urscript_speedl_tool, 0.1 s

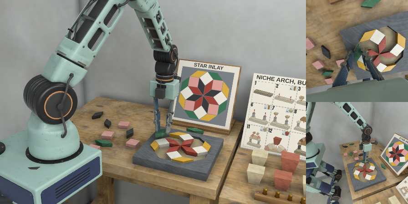R 49 575 1191, 0 100 0, 93 0 -37, 28. Base. Camera 652, 1 37 93, 100 -2 0

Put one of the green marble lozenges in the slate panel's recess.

speedl(in_tool([0.000, 0.001, 0.020, 0.00, 0.00, 0.00]), a=5)
rq_move(210)
set_base([0.000, 0.000, 0.00])
